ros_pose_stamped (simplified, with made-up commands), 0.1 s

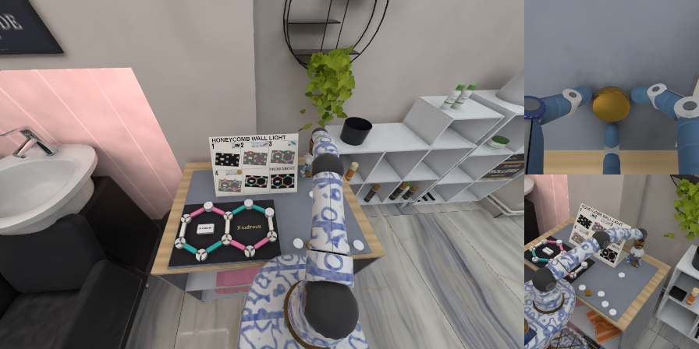R 679 -167 27, 0 0 -100, 50 87 0, 48, tips 0 -32 146, 28 16 146, -27 16 145. Base. Head -4 47. Camera 19 145 748, 68 -5 -73, -7 -100 0
pose: {position: {x: 0.6791, y: -0.1670, z: 0.0270}, orientation: {x: 0.256, y: 0.967, z: 0.002, w: 0.000}}
gripper: {position: 0.0477}
thumb: {thumb_x: 0.0000, thumb_y: -0.0321, thumb_z: 0.1458}
index: {index_x: 0.0276, index_y: 0.0161, index_z: 0.1457}
middle: {middle_x: -0.0273, middle_y: 0.0159, middle_z: 0.1455}
base: {forward: 0.0000, left: 0.0000, turn_left: 0.000}
head: {pan: -0.071, tilt: 0.823}

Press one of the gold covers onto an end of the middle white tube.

pose: {position: {x: 0.6794, y: -0.1670, z: 0.0235}, orientation: {x: 0.256, y: 0.967, z: 0.002, w: 0.001}}
gripper: {position: 0.0515}
thumb: {thumb_x: 0.0000, thumb_y: -0.0335, thumb_z: 0.1467}
index: {index_x: 0.0297, index_y: 0.0168, index_z: 0.1465}
middle: {middle_x: -0.0292, middle_y: 0.0168, middle_z: 0.1463}
base: {forward: 0.0000, left: 0.0001, turn_left: 0.000}
head: {pan: -0.073, tilt: 0.823}
